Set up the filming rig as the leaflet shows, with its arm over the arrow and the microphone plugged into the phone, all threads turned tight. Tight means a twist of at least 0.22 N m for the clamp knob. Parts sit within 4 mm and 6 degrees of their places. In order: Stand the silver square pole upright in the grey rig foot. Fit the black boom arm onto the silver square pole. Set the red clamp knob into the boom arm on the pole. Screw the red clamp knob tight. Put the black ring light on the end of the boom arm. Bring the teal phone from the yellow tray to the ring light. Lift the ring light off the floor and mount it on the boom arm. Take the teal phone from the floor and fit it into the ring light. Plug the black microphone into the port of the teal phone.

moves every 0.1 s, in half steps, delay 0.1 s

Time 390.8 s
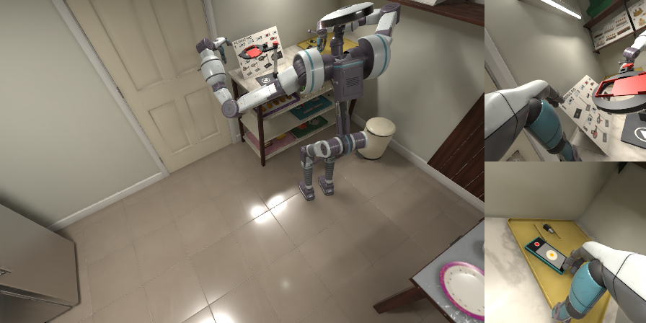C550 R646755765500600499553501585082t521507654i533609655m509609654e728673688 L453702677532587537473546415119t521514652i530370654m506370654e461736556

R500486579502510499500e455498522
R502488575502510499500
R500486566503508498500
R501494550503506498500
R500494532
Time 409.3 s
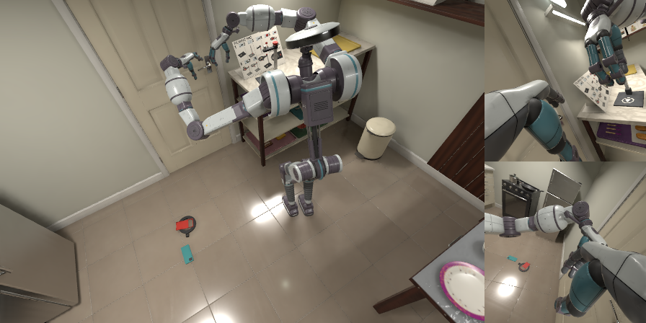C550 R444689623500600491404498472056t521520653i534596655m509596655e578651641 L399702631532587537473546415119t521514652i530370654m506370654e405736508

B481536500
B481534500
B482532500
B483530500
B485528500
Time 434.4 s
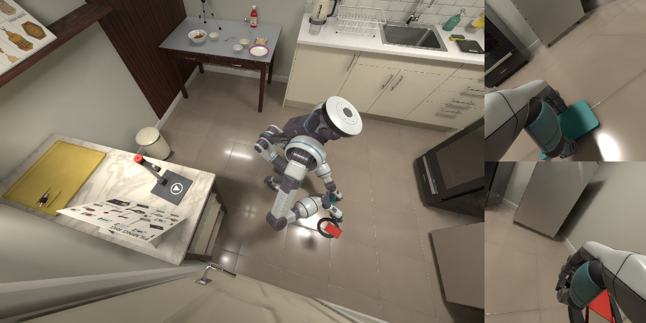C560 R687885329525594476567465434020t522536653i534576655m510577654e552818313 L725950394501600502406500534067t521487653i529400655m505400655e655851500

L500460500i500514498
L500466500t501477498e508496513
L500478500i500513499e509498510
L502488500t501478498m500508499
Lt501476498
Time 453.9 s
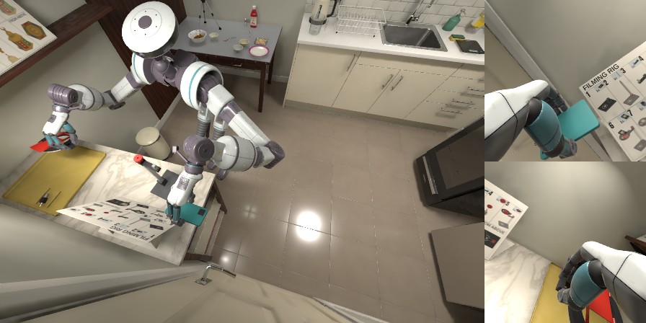C560 R266682383489595472465469412020t521537653i534577656m509576653e259715505 L440667292491595471531530590067t521487653i529400654m506400655e532697372

hold
hold
hold
hold
hold
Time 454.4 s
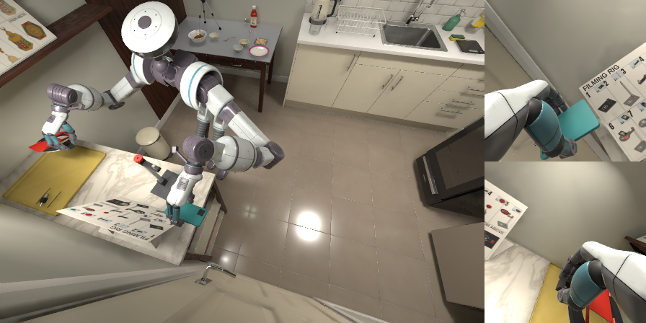C560 R267682383488595471465469412020t521537653i534577656m509576653e259715504 L441667292490595471531531590067t521487653i529400654m506400655e532697372

R504490499501492504500 L508498501502502502500
R515478496501484506500t502532488i498482494m499485493 L521496506503506505500
R523468494502472511500 L537492508505512507500
R532462491501460516500 L549490510505516509500
R538460490503452521500 L559490512506518511500
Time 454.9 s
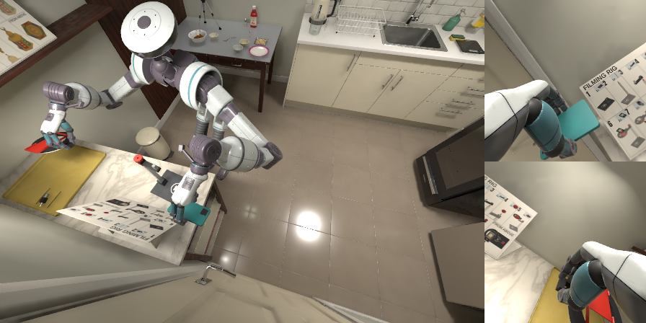C560 R271676381487595470485469406020t521537653i535576655m509577654e256710502 L447666294484595475536530588067t521487653i529400654m506400655e530705375

R545460487503446521500 L565490513508520511500
R554460482500444522500 L567490513510522512500
R562460480500444522500 L567488513510522514500
R573460477500444522500 L567488513510522514500
R583460475500444522500 L565490513508520511500
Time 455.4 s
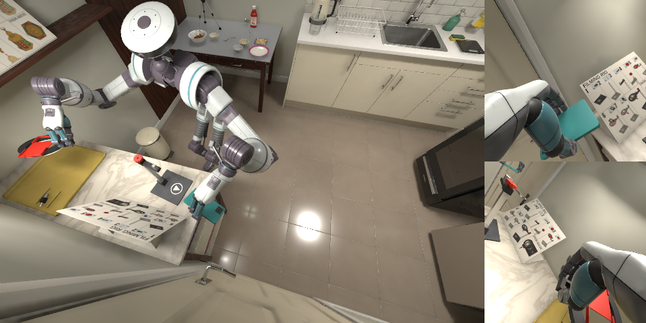C560 R285666377483592465537473411020t521537653i535576655m509577654e253703492 L463663298468594486549529582067t521487653i529400654m506400655e527714379

R594462471500444522500e503476407 L561490512509520510500
R601462468503444521500 L553490511509518510500
R605466464505446517500 L539492506507514507500e506494501
R607468465506450515500 L528494505505508505500e513490506
R609472465504450515500 L514496502502504502500e513492508
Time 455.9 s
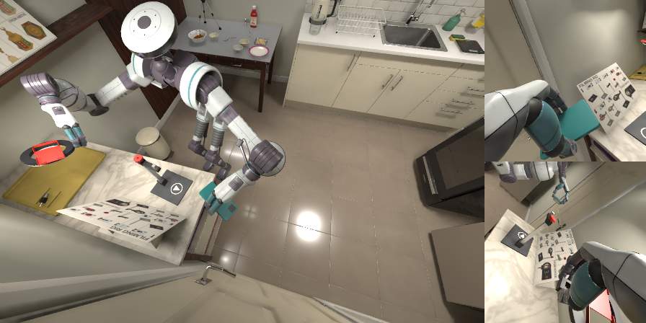C560 R312657368486590460579486440020t521537653i535576655m509577654e256694465 L475661301459591497558529576067t521487653i529400654m506400655e528714380

R609474465504452515500
R609476465502452512500
R609480463502452512500
R609484463502452512500
R611486465502452512500
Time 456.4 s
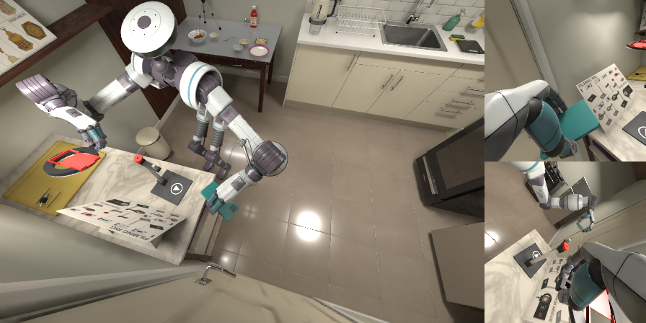C560 R341652359492590458598499480020t520537653i535576655m509577654e267684437 L475661301459591497558529576067t521487653i529400654m506400655e529713381

R611488465500450512500t504532488
R609490465500448512500e561454415
R605492464504446513500e544420430
R599494467508446513500e531392444
R590496470514446512500e537378447
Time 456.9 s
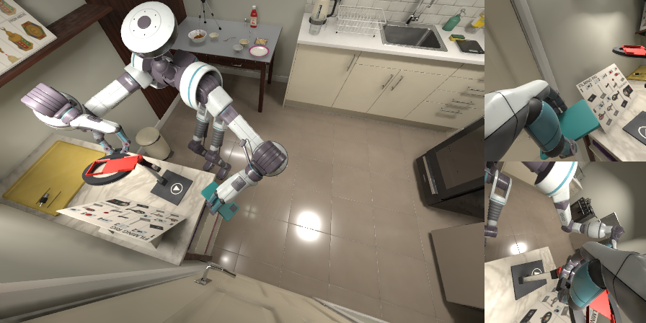C560 R370650350501592461595511528020t521537653i535576655m509577654e281666416 L475661301459591497558529576067t521487653i529400654m506400655e529714381

R582498471518446511500e549378449
R574500471520446511500e563384450
R565502472521446509500e573390453
R557506475521446509500e582398457
R550506478521448507500e592406458 Le498498500
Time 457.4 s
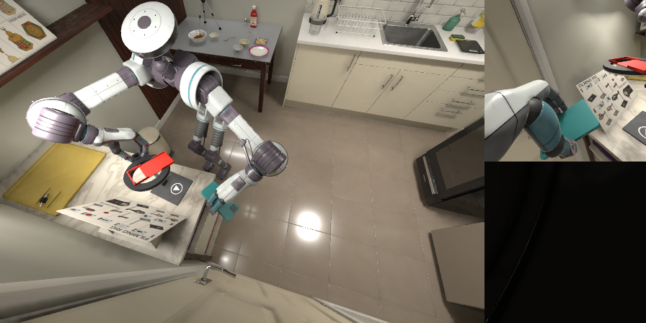C560 R389651344506598482568509572020t521537653i535576655m509577654e299636403 L476661301459591497558529576067t521487653i529400654m506400655e529714381

R548508481519454507500e595422463 L500498502e498500498
R541512484517462505500e590442468 Le500502498
R533508487512472504500e571462477
R522506491506482503500e547476487
R511504498502492500500t505532488e524490492
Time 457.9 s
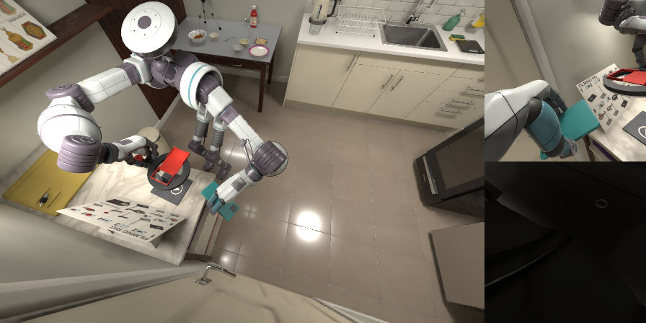C560 R399653340504600498542500591020t521537653i535576655m509577654e320623396 L476661301459591497558529576067t520487653i529400654m506400655e529714381

Re504498499
hold
hold
hold
hold
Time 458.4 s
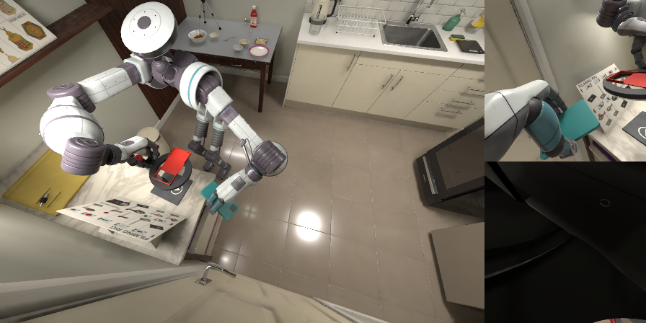C560 R399653340504600499541500591020t521537653i535576655m509577654e321622396 L475661301459591497558529576067t521487653i529400654m506400655e529714381

hold
hold
R498504502e495494503
R496508501e493486507
R493514503498504500500e489484506
R493516503e484490510
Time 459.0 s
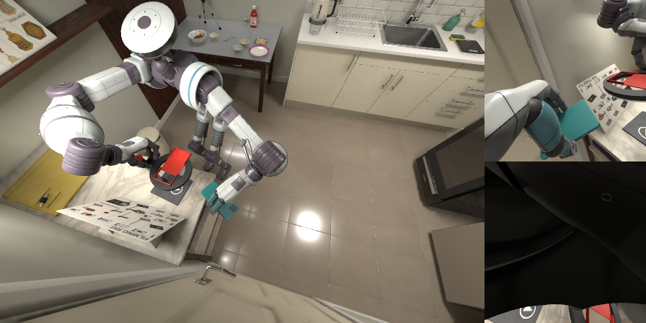C560 R398655340504600498541500591020t521537653i535576655m509577654e320620397 L475661301459591497558529576067t521487653i529400654m506400655e529714381

R493518503500504498500e487496506
R495518503
R500516502
R500514500
R500508500
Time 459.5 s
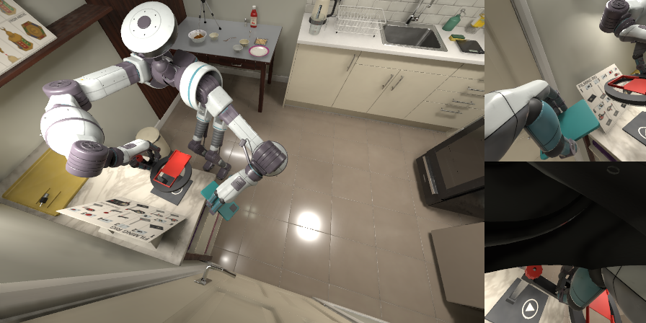C560 R397660341504600498543500590020t521537653i535576655m509577654e317621397 L475661301459591497558529576067t521487653i529400654m506400655e529714381

hold
hold
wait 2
Rt506532488m499484492
hold
hold
